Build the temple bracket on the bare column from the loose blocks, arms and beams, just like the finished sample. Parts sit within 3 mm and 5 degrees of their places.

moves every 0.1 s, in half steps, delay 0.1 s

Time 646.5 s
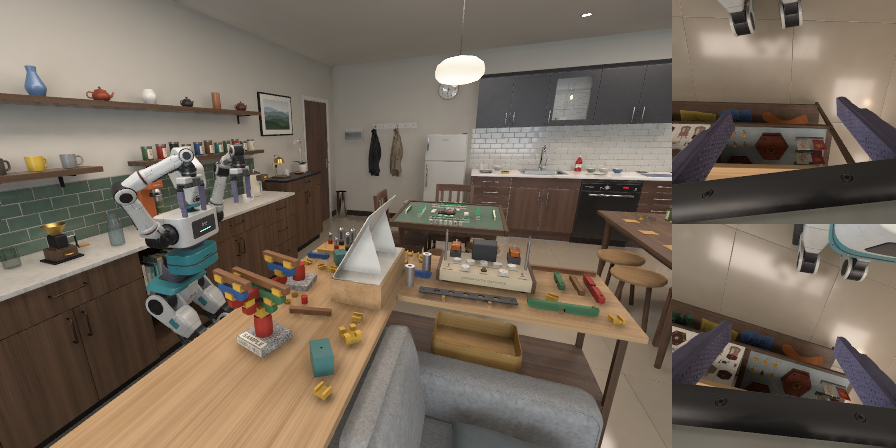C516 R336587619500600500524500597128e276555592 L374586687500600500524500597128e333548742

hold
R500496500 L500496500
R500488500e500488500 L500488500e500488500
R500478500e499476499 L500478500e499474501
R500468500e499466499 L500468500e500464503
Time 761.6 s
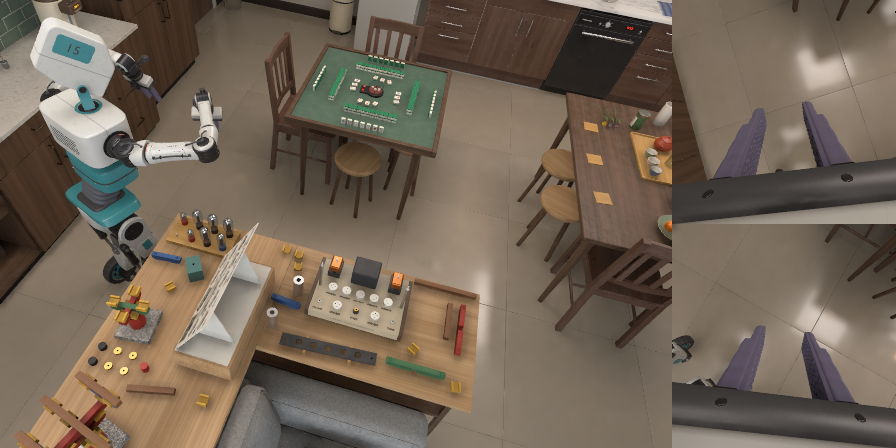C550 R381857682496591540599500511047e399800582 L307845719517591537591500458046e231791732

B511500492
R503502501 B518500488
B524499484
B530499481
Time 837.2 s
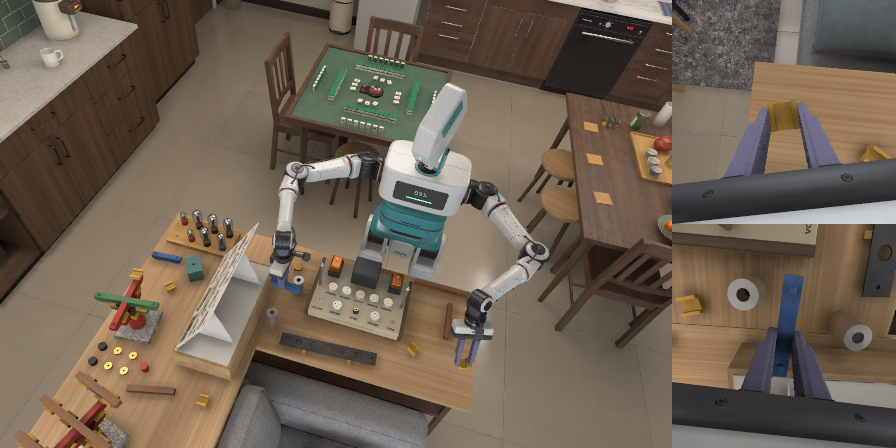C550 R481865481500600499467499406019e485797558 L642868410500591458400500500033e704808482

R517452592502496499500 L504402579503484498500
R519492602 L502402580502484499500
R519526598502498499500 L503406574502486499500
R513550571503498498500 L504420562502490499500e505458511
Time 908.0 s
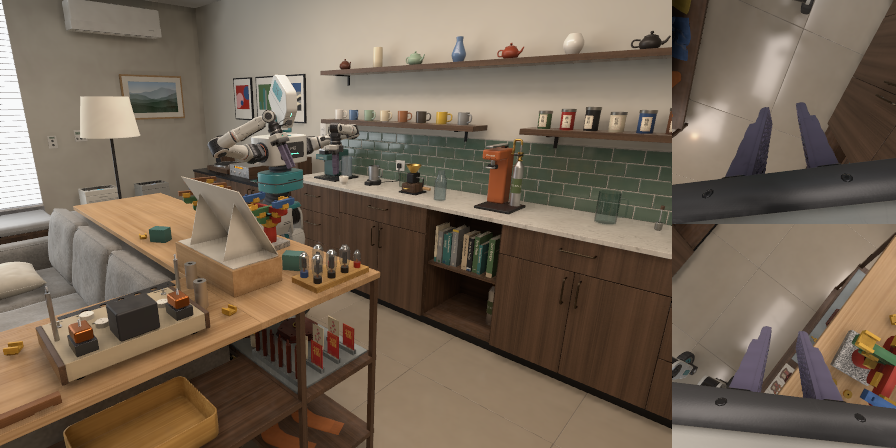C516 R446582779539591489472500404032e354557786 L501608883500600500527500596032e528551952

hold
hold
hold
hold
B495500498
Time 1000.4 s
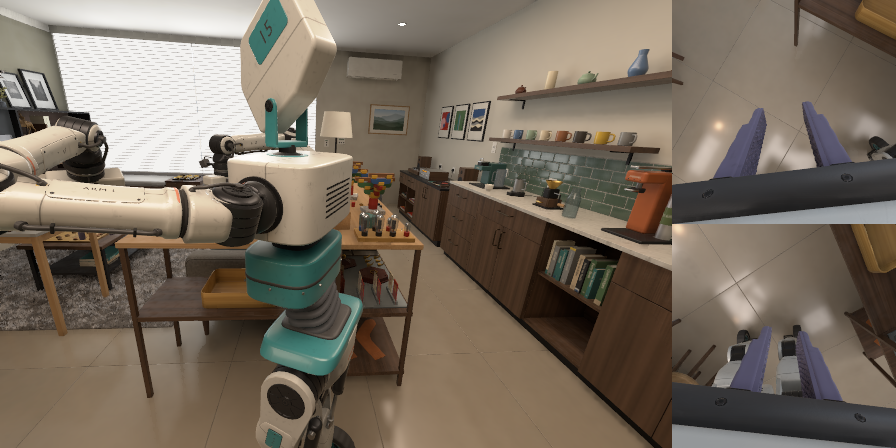C519 R408586498500600500561500579032e456516557 L344572437474591532577500563046e370525348

B563496422
B561496425
B559496427
B556496431
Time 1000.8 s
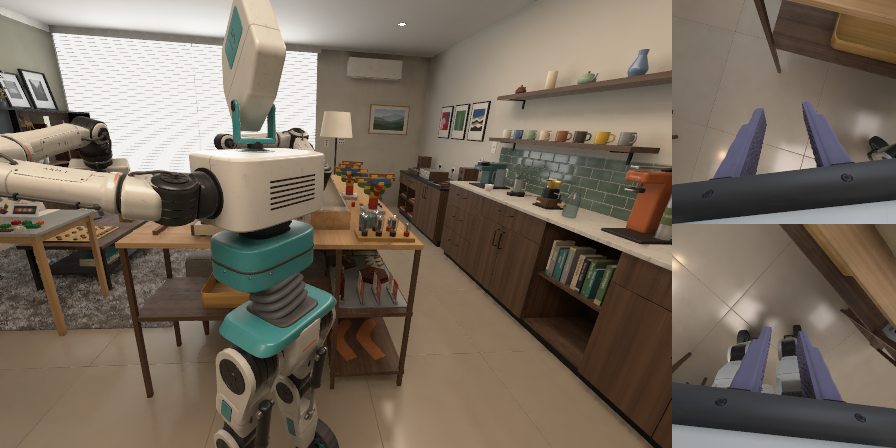C519 R402586523500600500576500565032e461516570 L327572478482591536589500545046e339525380

B551497436
B547497441
L501498496 B542498447
B537499454
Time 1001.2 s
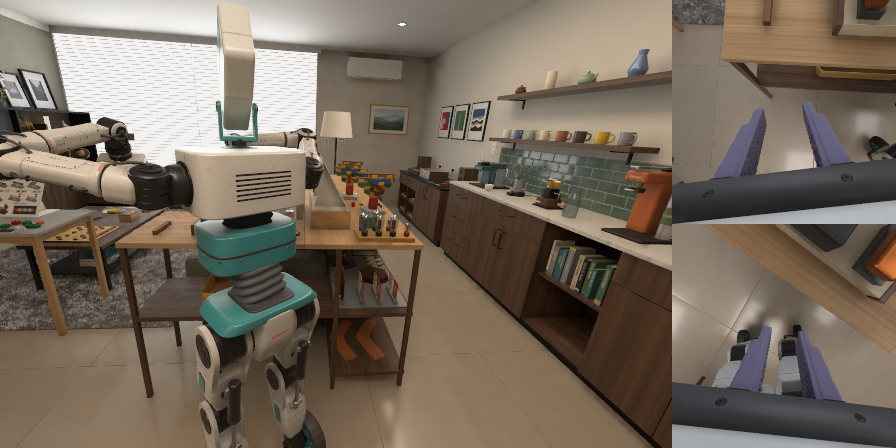C519 R402586551500600500589500546032e471516584 L319572524490591539597500524046e307525429

R500500498 B531499461
B525499469
B519500477
B512500485
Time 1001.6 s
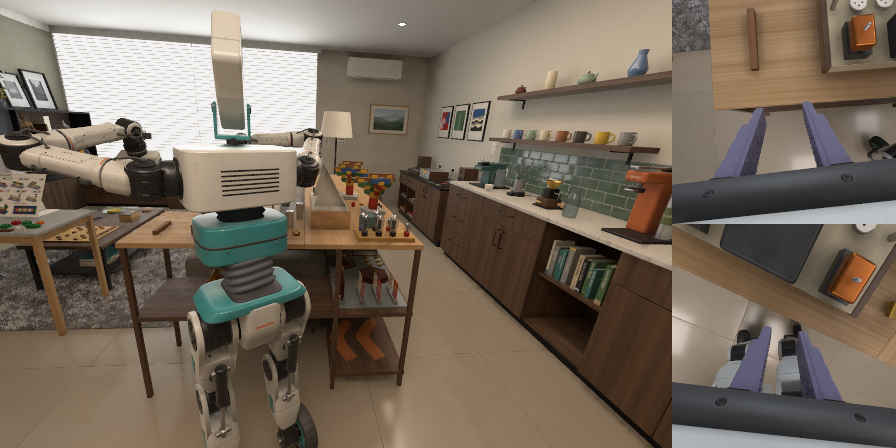C519 R405586565500600500593500536032e476516589 L319572547495591540599500513046e297525452

R498500498 L499500496 B505500493
L499500496
hold
hold
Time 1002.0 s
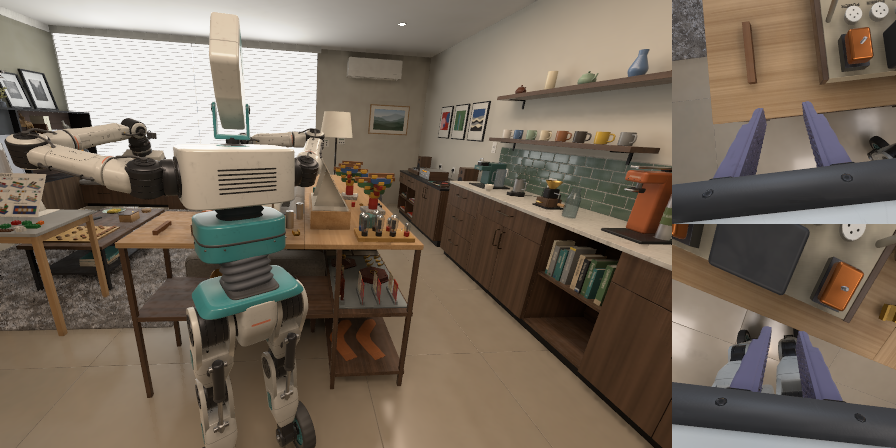C519 R405586567500600500594500534032e477516590 L319572550495591541599500511046e296525454

hold
hold
hold
R520508497500500500526 L493512514500500500497
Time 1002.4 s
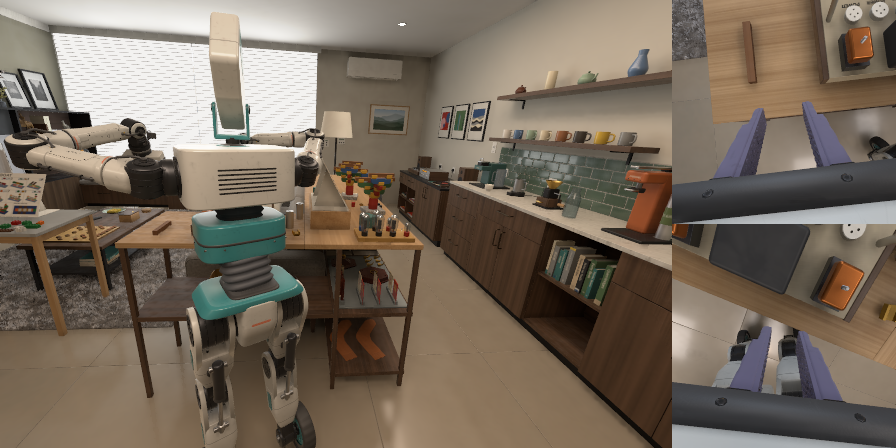C519 R405586567500600500594500534032e477516590 L319572550495591541599500511046e296525454

R542518497 L482526531
R568528501 L474542549
R589538504 L465554563
R604548513 L459566573502502500500
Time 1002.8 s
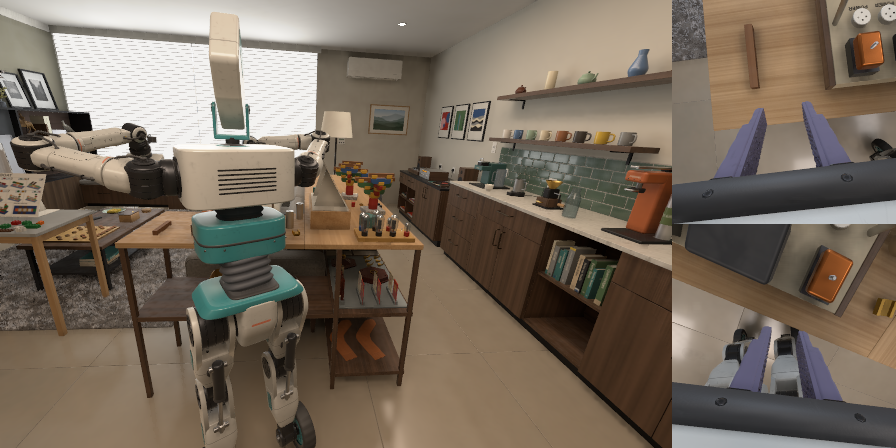C519 R417590567500600500594500534040e491521589 L314579558496592540599500511043e296529462

R609552526500502500500 L455572580
R606554543 L452574585500502502500
R597554558 L452574585
R583550567 L457570580
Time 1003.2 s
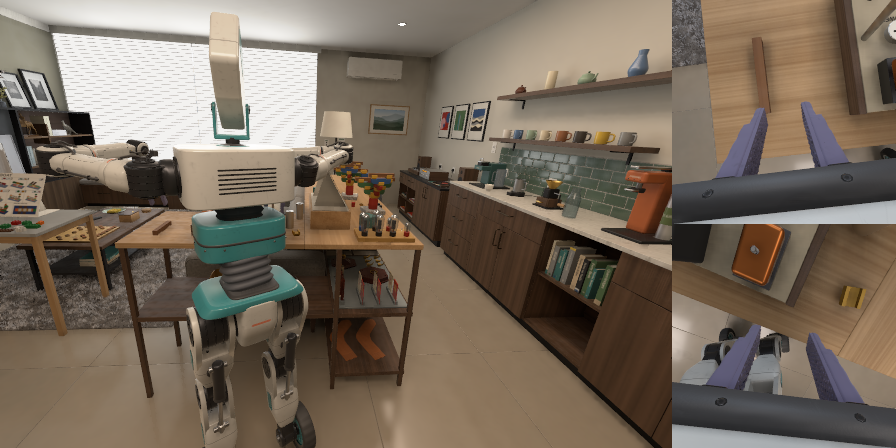C519 R440602575499600500594501533058e518533579 L304595576497592540600499509043e299536477

R570544572 L459564571502500502500
R552536566 L466552559
R537528553 L473538545
R523516536502502500500 L482524531502500502500
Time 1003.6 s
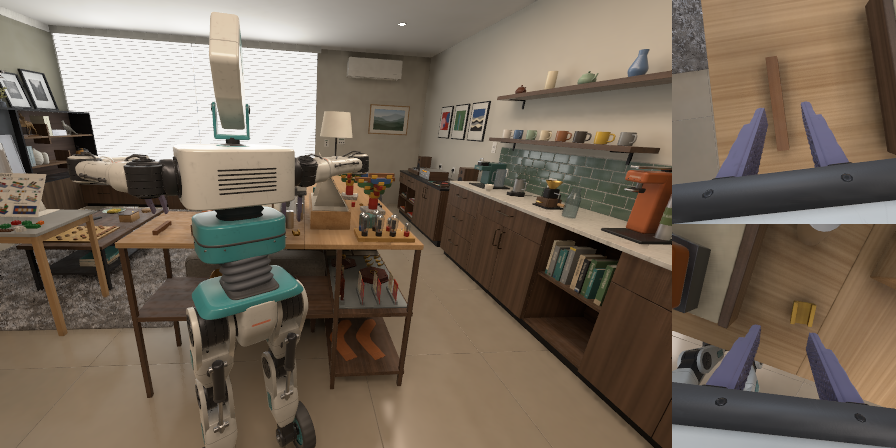C519 R454612589500600499594501533058e527538571 L296608591497592540600499509043e306543490

R511508522 L490514519
R504504509 L496506509
hold
L498498500
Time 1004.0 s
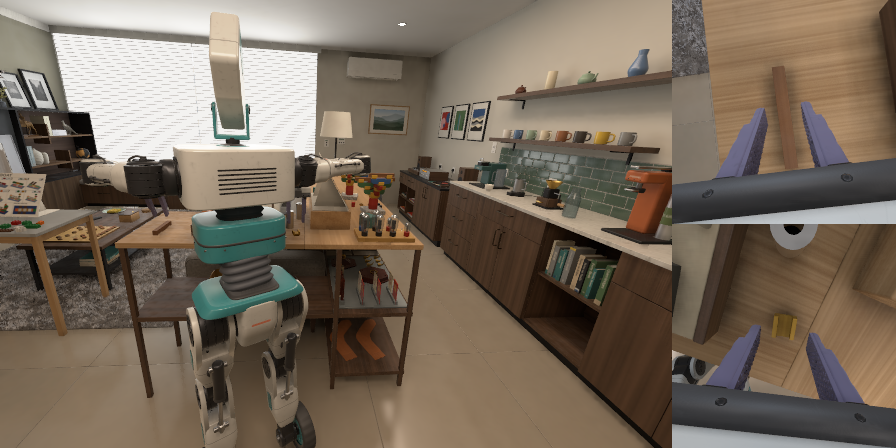C519 R456613593500600500595500532058e528538570 L294611594497591540600500509043e308544493

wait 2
L500500500
hold
R498500502
hold
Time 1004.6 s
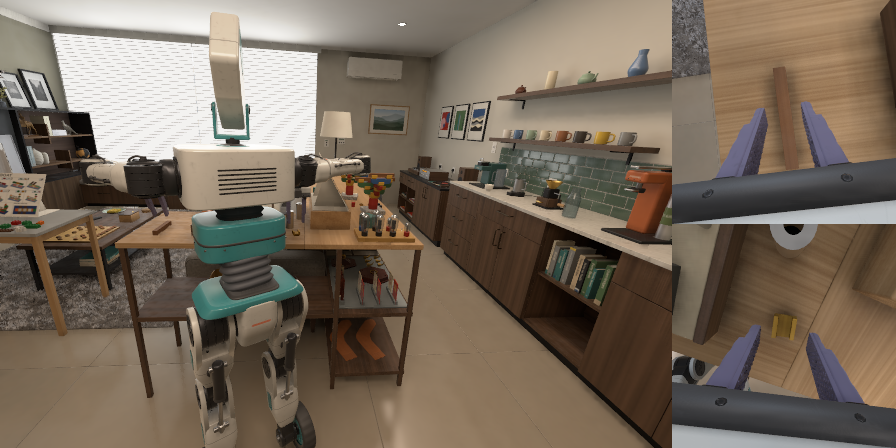C519 R456613593500600500595500532058e528538571 L294611594496591541600500509043e308544492

hold
hold
R500512498 L500512500
R502526498 L500528500
R502542498 L500544498
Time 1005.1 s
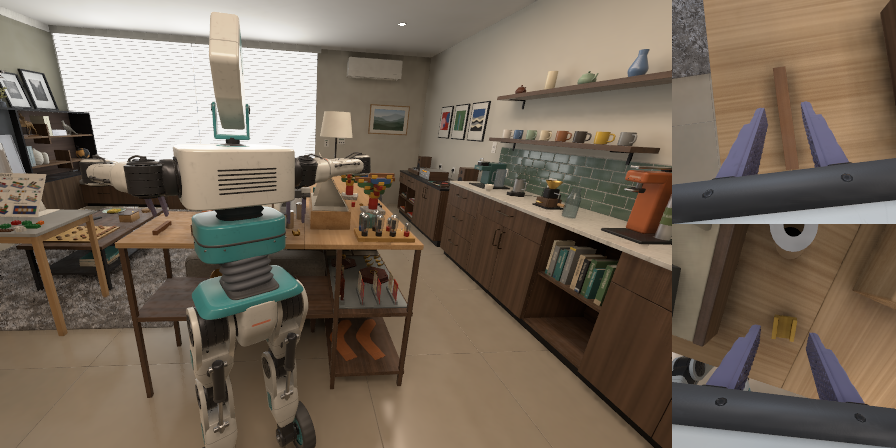C519 R456615593500600500595500532058e527539571 L294613594496591541600500509043e308546493

R502552498 L500554498
R502548498500498500500e492498508 L498550500
R500536500 L498540500
R500522500500500500500 L500524500
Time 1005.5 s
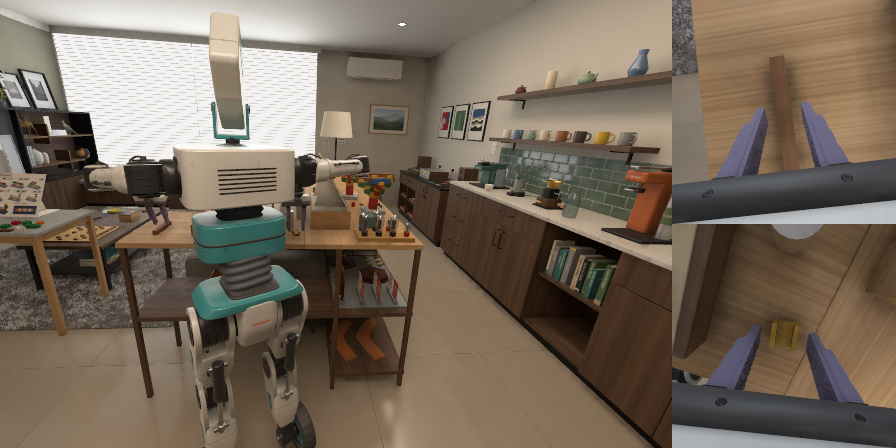C519 R456625593500600500594500533058e526539572 L294623594497591541600500509043e309550494

R500514500 L500514498
R500506500 L500504500
R500502500
hold
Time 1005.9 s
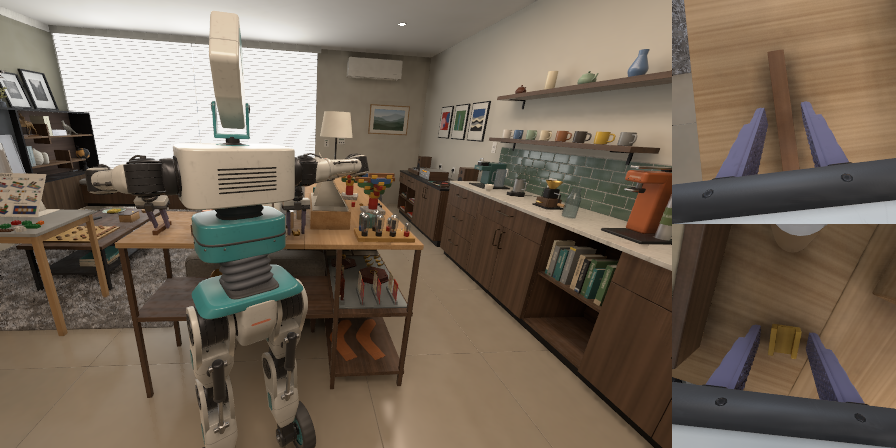C519 R456628593500600500594500533058e525539573 L294626594496591541600500509043e309551494

R500500500500500500463 L500500500500500500465
hold
hold
hold
hold
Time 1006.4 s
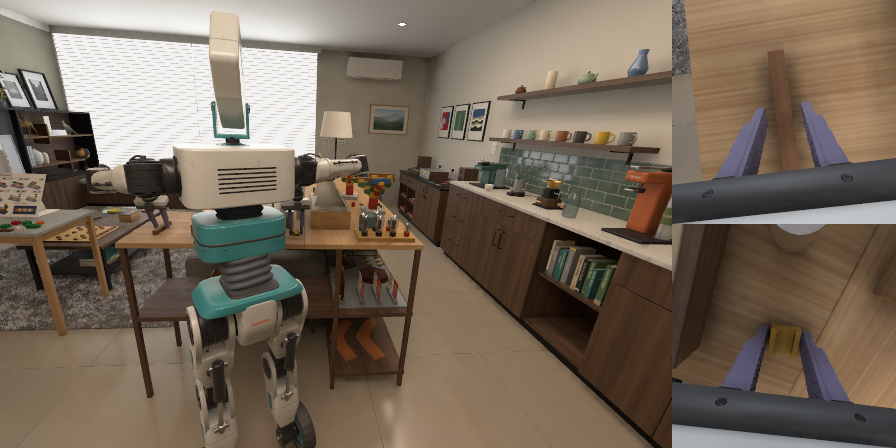C519 R456628593500600500594500533033e525539573 L294626594496591541600500509031e309551494

hold
hold
hold
R500484500 L500486500
R498466498 L502466498
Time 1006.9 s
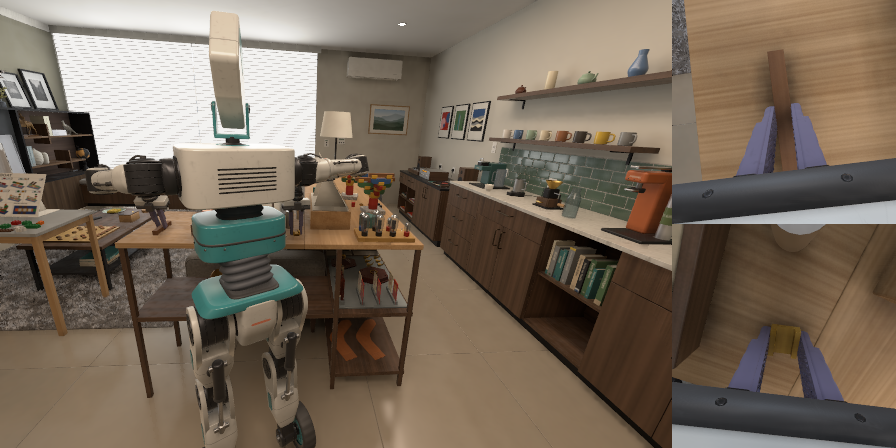C519 R457628593500600500595500533034e526539572 L294626594496591541600500509019e309551493

R488444491500498500500 L508440492500496500500
R477426479500496500500 L519422483500492500500
R456416461500494500500 L531408472500488500500e474440467
R438414444500492498500e457470536 L544400459500484500500e475434461
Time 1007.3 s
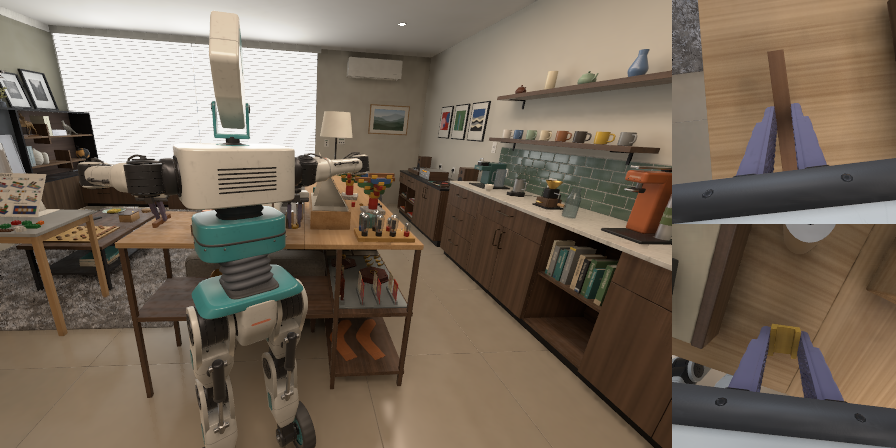C519 R454616591500600500594500534034e526538572 L296614592495591541599500512019e306545490

R429416440500490498500e438452545 L550398452498480498500
R423418442498488500500 L554398451498480498500
R418418453498488500500 L558402450500480498500
R411416469498490500500 L558400450500478498500
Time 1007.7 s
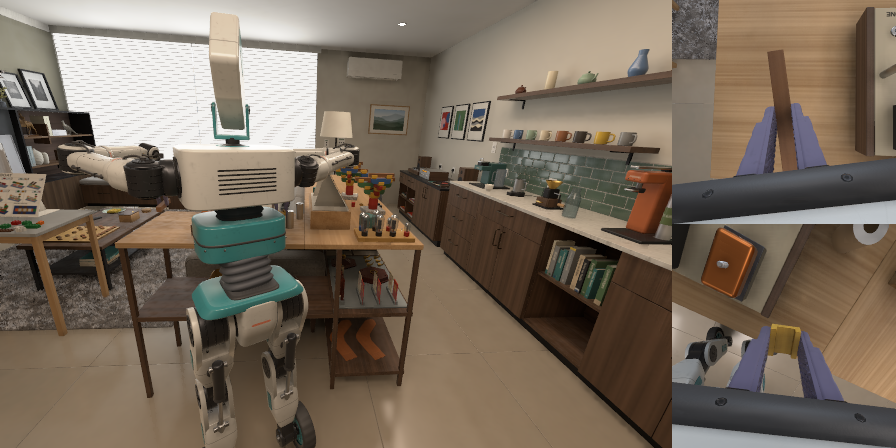C519 R436595577500600501591499542033e509526583 L308589581488591540596501528019e301529479

R404416485498490500500 L558402448498478498500
R403418499498490500500 L556402448498478498500
R406420511498490500500 L556402450498480498500e515438493
R410424519500490502500 L557406452498482498500
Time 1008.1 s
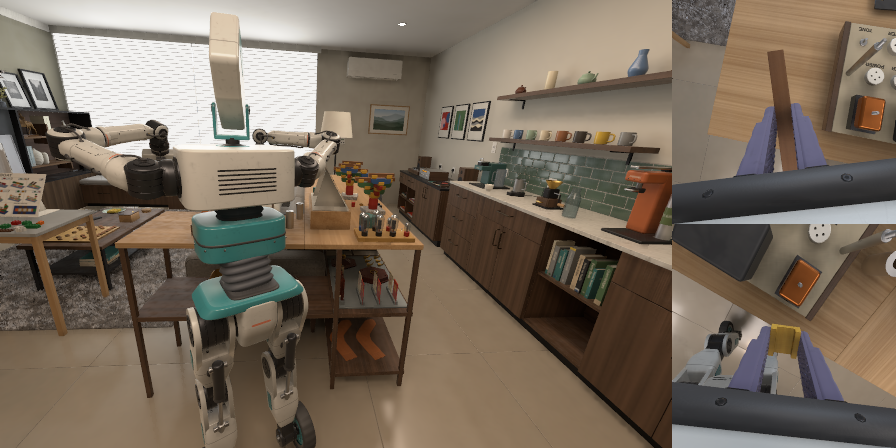C519 R416576575501600499587499549033e486514588 L321567569482591538590500544019e303517476

R421436522500492502500 L550420458498486498500
R437450521500496502500 L540436466498490498500
R454464515500498502500e459476491 L530452477500492500500
R469476509502498502500 L521468485500496500500
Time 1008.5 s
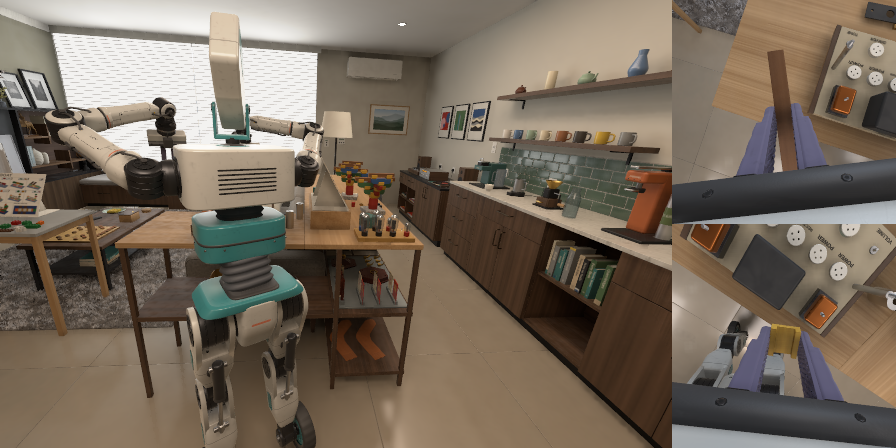C519 R401564578501600499585500553033e474509587 L330552561479591535585500552019e306509476

R485488506 L510484491
hold
L500500500
hold
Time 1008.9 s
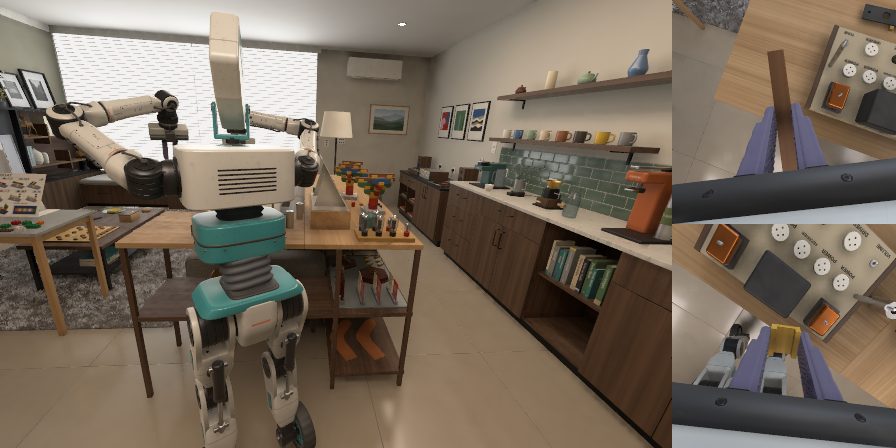C519 R396561580500600500584500554033e470506586 L332547559478591535584500554019e307507476

hold
hold
B498500502
B494500507
B489500513
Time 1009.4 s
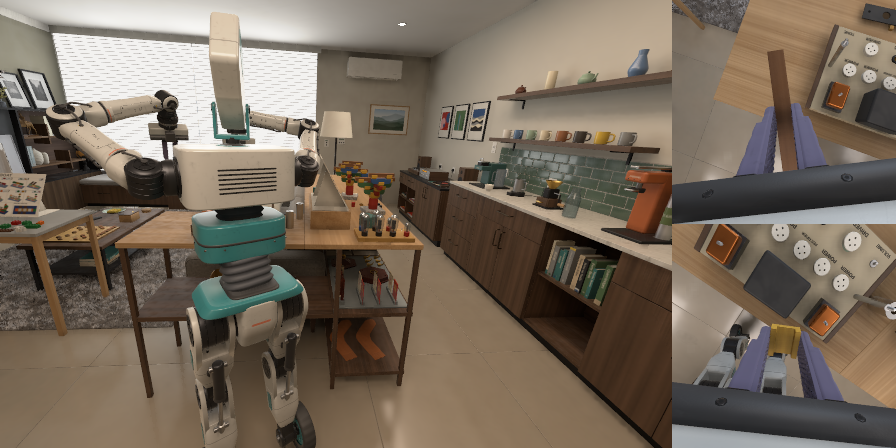C519 R396561579500600500584500554033e470507586 L332547558478591535584500554019e307507474

B483500520
R500498498 B477499528
B471499535
B466499540
